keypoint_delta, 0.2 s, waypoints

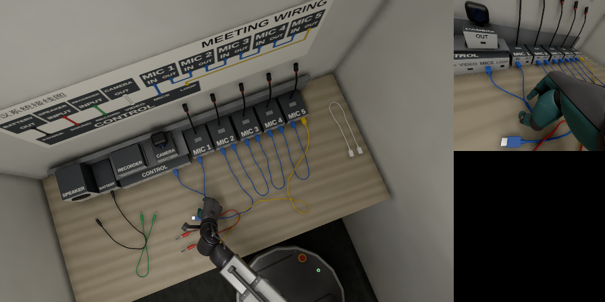R -104 1340 23, -35 93 13, 41 3 91, 13, tips 15 25 122, 15 70 123, 6 36 87, -9 31 78, -19 32 70. Base. Camera 1404, 0 98 18, 100 0 0

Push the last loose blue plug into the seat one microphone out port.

R502508483505501478497501491t500499500i500500500m500500500r500500500l500500501
